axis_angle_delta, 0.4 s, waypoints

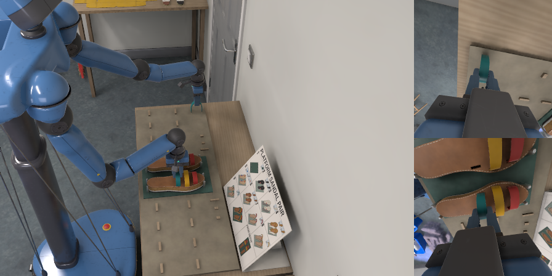R 474 -60 107, 1 0 -100, 100 0 1, 19. L 623 448 78, 0 0 -100, 1 -100 0, 19. Base. Camera 378 -1263 1526, 13 70 -70, 99 -14 4

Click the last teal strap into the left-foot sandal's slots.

right position: -0.1 0.0 -0.2; rotation: 0.72 0.67 -0.18 0.2; gripper: 3.0
left position: -1.0 -0.4 2.5; rotation: -0.05 0.06 -1.00 0.8; gripper: 0.0
base: 0.0 0.0 0.0
